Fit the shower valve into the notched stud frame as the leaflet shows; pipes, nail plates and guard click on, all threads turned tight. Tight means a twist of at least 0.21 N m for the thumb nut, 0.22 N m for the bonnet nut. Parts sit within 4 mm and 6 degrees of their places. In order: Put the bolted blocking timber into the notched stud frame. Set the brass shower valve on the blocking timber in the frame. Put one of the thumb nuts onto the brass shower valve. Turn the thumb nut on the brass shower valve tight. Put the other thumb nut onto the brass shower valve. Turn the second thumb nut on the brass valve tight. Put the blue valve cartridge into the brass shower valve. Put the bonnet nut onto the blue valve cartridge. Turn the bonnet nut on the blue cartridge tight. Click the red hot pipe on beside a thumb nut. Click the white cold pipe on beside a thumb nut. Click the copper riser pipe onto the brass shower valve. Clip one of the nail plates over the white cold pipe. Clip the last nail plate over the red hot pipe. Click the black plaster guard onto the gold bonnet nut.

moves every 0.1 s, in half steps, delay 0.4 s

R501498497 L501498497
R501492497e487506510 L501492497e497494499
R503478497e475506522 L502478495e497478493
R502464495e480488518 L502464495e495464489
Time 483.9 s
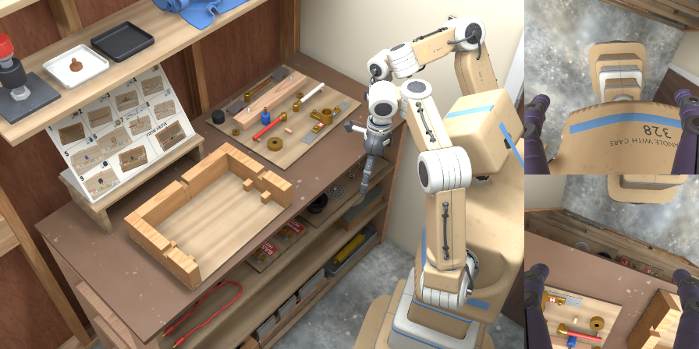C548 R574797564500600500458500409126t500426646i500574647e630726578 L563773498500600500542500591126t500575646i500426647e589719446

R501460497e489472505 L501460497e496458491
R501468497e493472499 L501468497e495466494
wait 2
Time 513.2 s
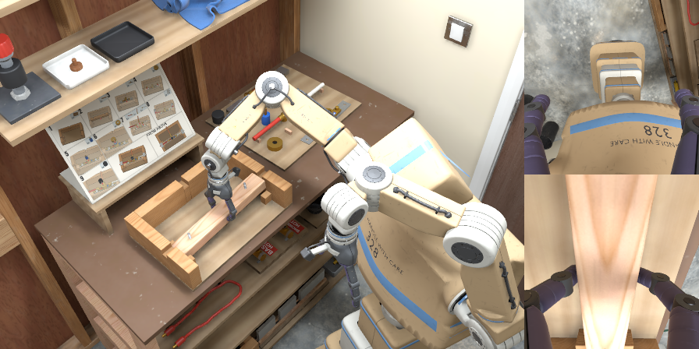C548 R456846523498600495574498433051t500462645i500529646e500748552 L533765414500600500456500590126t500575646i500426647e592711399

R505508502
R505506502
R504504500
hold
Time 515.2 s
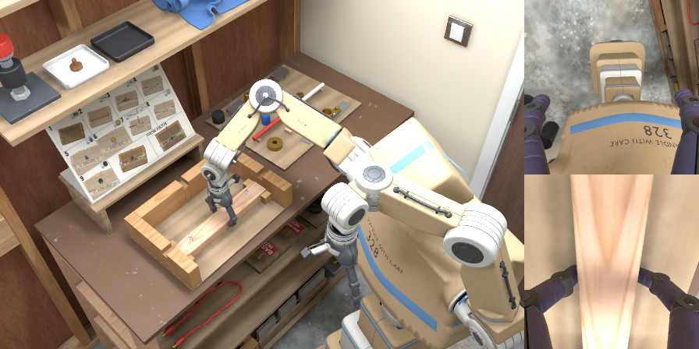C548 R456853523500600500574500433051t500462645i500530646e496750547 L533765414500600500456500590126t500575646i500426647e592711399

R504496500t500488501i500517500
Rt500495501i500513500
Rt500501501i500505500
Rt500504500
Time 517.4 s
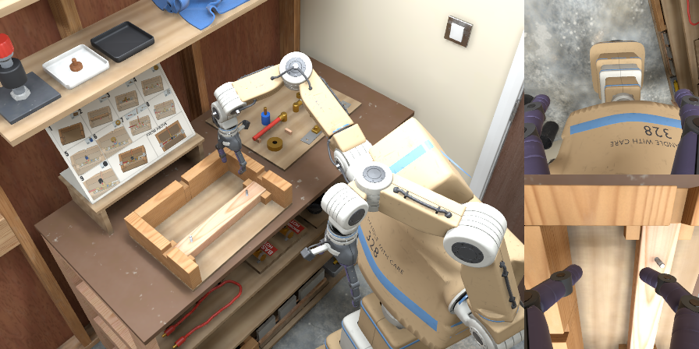C548 R465830566500600499570499429062t500460646i500539647e520744569 L533765414500600500456500590126t500575646i500426647e592711399

R575496578502504499500
R579496572
R583496566502504499500
R590496562
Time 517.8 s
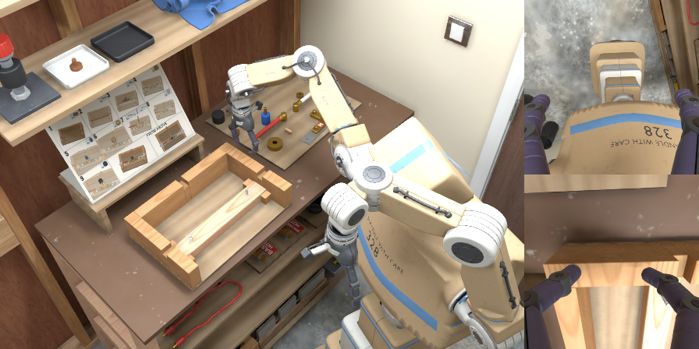C548 R477828585500600499569500427063t500460646i500540647e531742573 L533765414500600500456500590126t500575646i500426647e592710399

R592496557502504499500e553502511
R595496553
R597498548500504500500
R599500543502504499500
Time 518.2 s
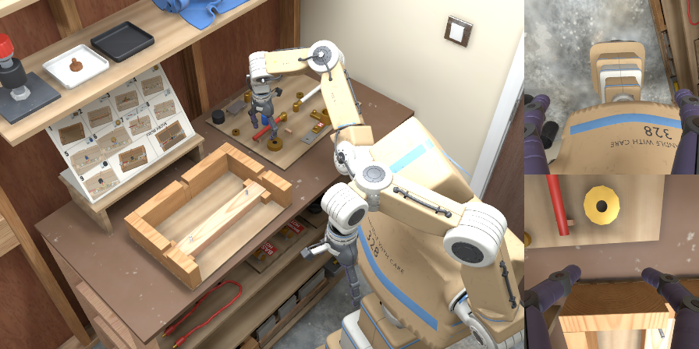C548 R493828601500600500567500426063t500460646i500540647e542741576 L533765414500600500456500590126t500575646i500426647e591710399

R599502538502504499500
R595506544500504500500
R589510554500504500500
R579512567501504497500
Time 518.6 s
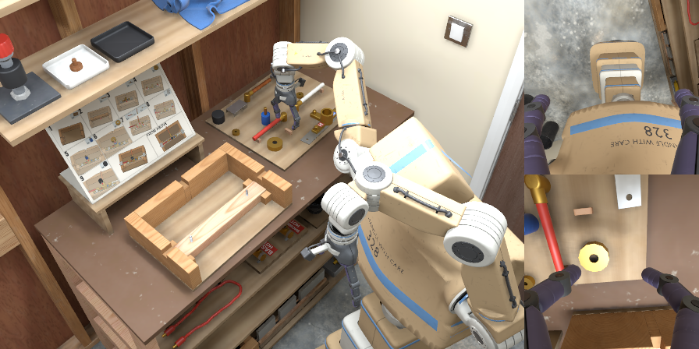C548 R513829612499600499565500424063t500460646i500540647e555740577 L533765414500600500456500590126t500575646i500426647e591711399

R570514576501504497500
R561516575502504499500
R552516566502504499500
R543520551
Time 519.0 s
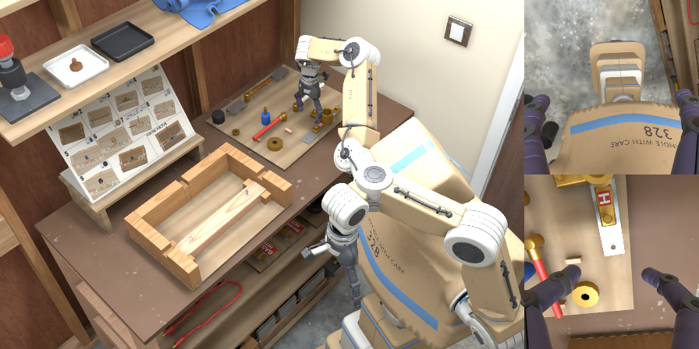C548 R532831623499600499563500422063t500460646i500540647e561742578 L533765414500600500456500590126t500575646i500426647e591711399

R531522539
R515514519
hold
R501498497503502501500
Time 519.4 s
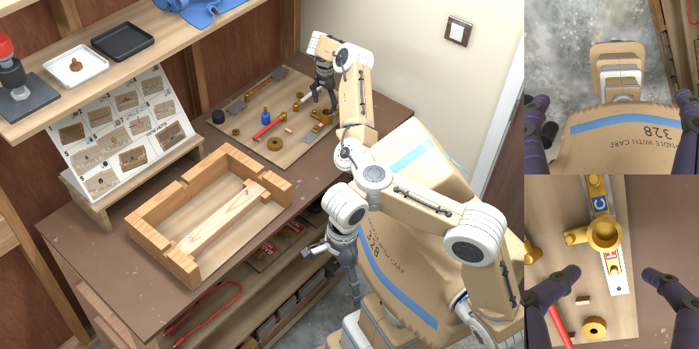C548 R544835639500600499560499420063t500460646i500540647e555752583 L533765414500600500456500590126t500575646i500426647e591711399

R501496497
hold
R501500497
R503518492
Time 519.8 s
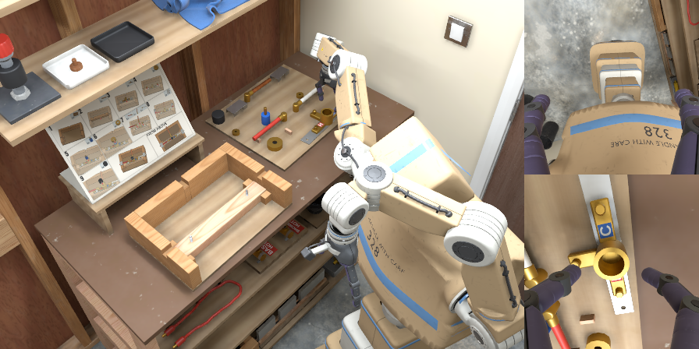C548 R547838643500600499560499420063t500460646i500540647e555755584 L533765414500600500456500590126t500575646i500426647e591711399

R504538489
R506542493
R502540495
R501526497
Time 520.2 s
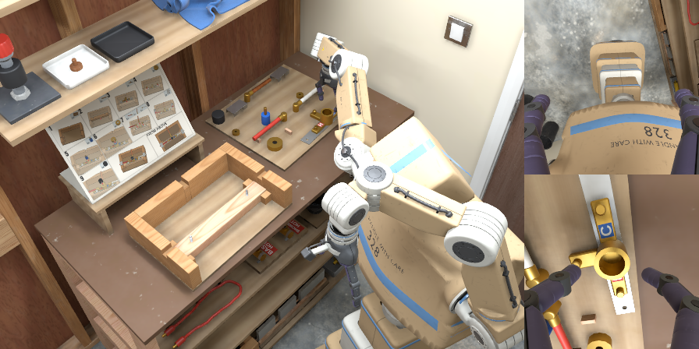C548 R547839643500600500560500420063t500460646i500540647e555755584 L533765414500600500456500590126t500575646i500426647e591711399

R501514497
hold
hold
hold
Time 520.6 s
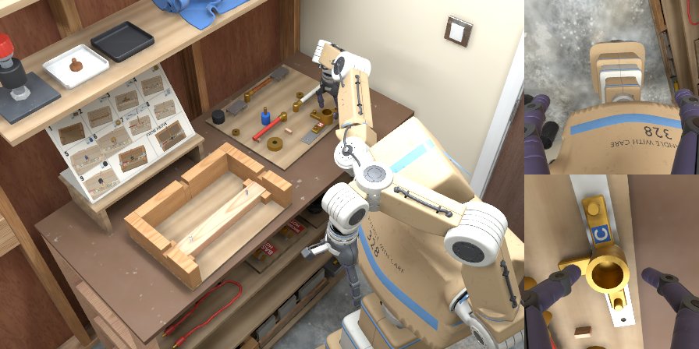C548 R547848641500600500560500420063t500460646i500540647e557760585 L533765414500600500456500590126t500575646i500426647e591711399

hold
R503498497
hold
hold
R501496497
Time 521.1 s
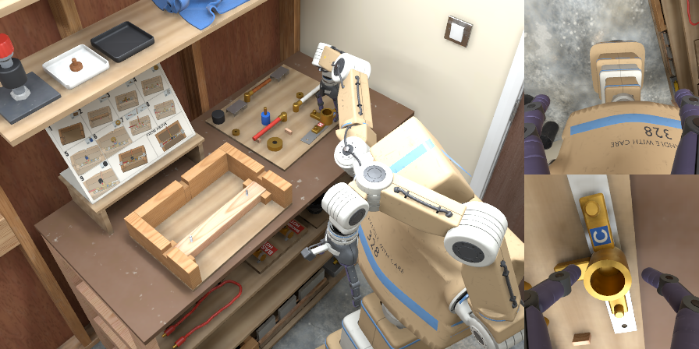C548 R547849641500600500560500420063t500460646i500540647e557760586 L533765414500600500456500590126t500575646i500426647e591711399

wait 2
Rt500505500i500495500
hold
Rt500505500i500495500
Rt500505500i500495500
Rt500505500i500495500
Rt500499500i500495500
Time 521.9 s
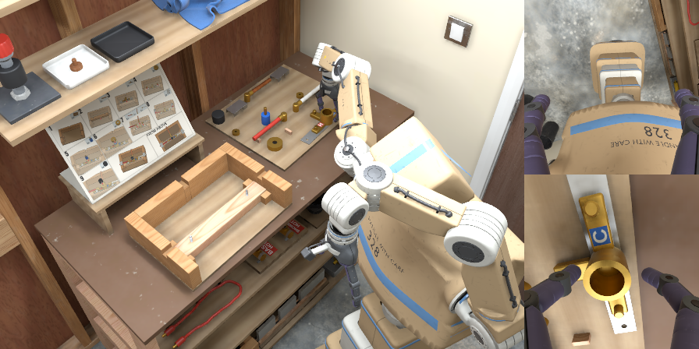C548 R547849641500600500560500420059t500462646i500538647e557760586 L533765414500600500456500590126t500575646i500426647e591711399

Rt500499500i500495500
Ri500495500
Ri500494500
Ri500494500
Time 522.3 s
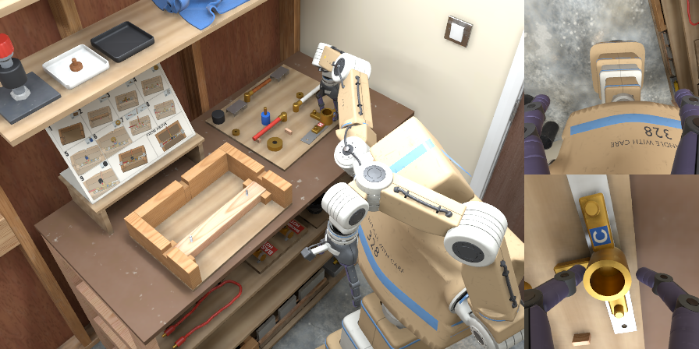C548 R547849641500600500560500420050t500466646i500532647e557760586 L533765414500600500456500590126t500575646i500426647e591711399

Ri500494500
Rt500501500i500498499
Rt500515497i500480493
R501498497t500528491i500464482
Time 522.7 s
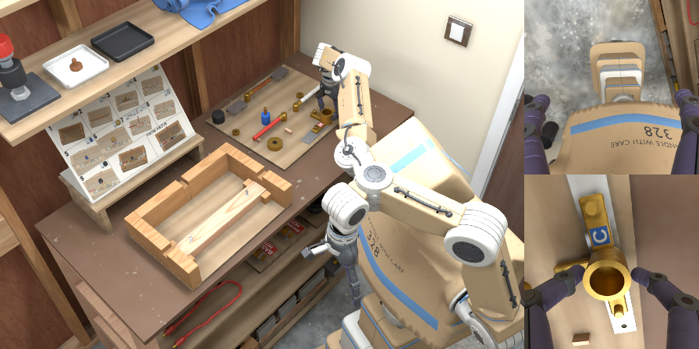C548 R547849641500600500560500420045t500465646i500526647e557760586 L533765414500600500456500590126t500575646i500426647e591711399

Rt500536486i500454472
Ri500454473
Ri500453473
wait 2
R495466489
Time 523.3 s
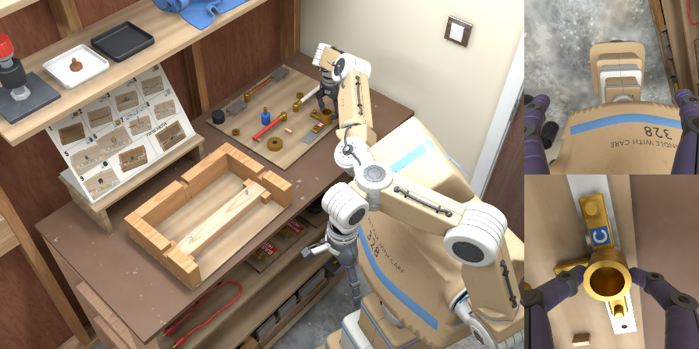C548 R547849641500600500560500420039t500468645i500523646e557760586 L533765414500600500456500590126t500575646i500426647e591711399

R487438477
R475422459
R457418440500502500500
R447426427
R441438424e512458477
R433446425498502501500e503470483
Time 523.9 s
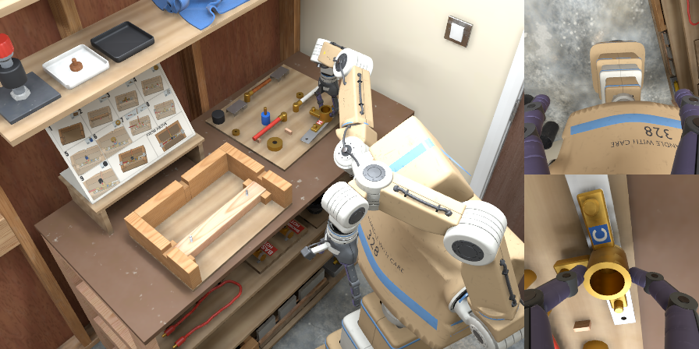C548 R544840637500600500560500420039t500468645i500524646e559751583 L533765414500600500456500590126t500575646i500426647e592711399

R424452434e483476488
R413460445498502501500e460484494
R405468456e442492498
R399478456499502503500e434498500
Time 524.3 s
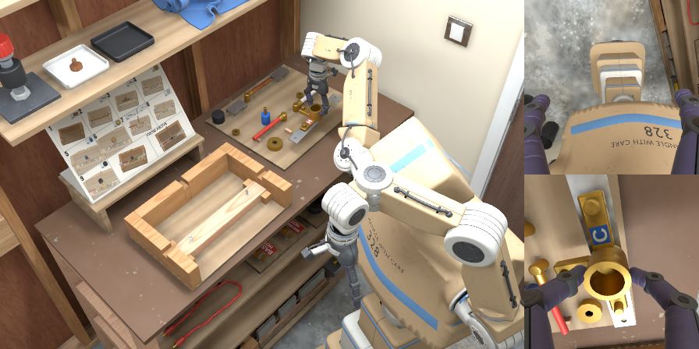C548 R532828622501600501559500419039t500468645i500523646e562740577 L533765414500600500456500590126t500575646i500426647e591710399

R400486454
R406490448
R410490442
R411492435499502503500
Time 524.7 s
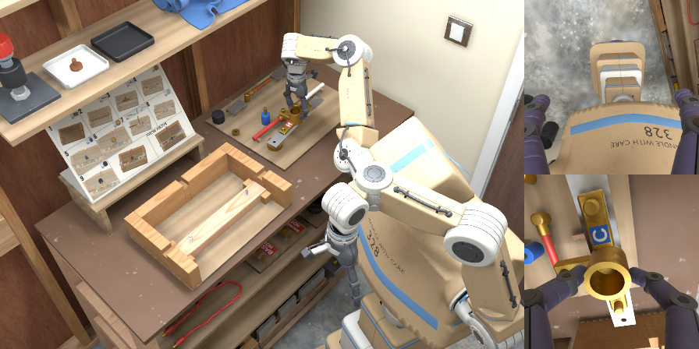C548 R512822612501600500558500418039t500468645i500523646e552738575 L533765414500600500456500590126t500575646i500426647e591711399

R416494433
R421494428500502500500e437498478
R425492422e437494472
R431492417e444498473
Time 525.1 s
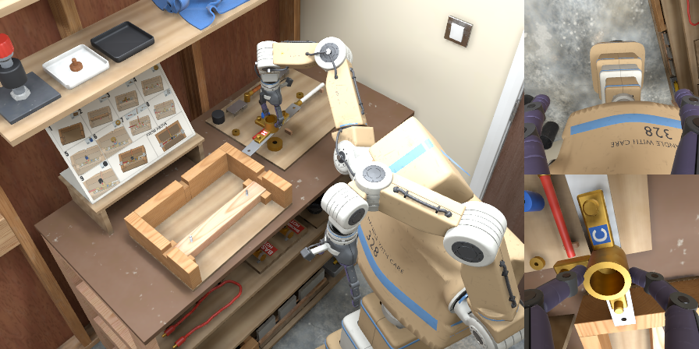C548 R491822599501600500557500418039t500468645i500523646e540738574 L533765414500600500456500590126t500575646i500426647e592711399

R437492415499502503500e448500473
R443492409e452500471
R449490402e455498468
R461490399499500503500e462494469
